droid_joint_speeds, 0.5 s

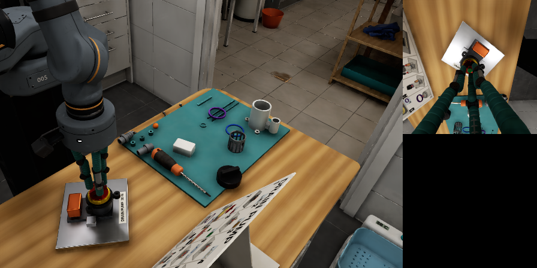R joints 51 -62 26 131 -10 26 -123, 435 -78 100, 1 -2 -100, -76 -65 1, 19. Torso joints 778. Base. Camera 883 -309 672, -47 60 -65, 74 67 8

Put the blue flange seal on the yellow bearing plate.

[-0.06, 0.03, -0.23, -0.04, -0.05, 0.31, -0.09, 0.54, 0.000, 0.000, 0.000, 0.000]
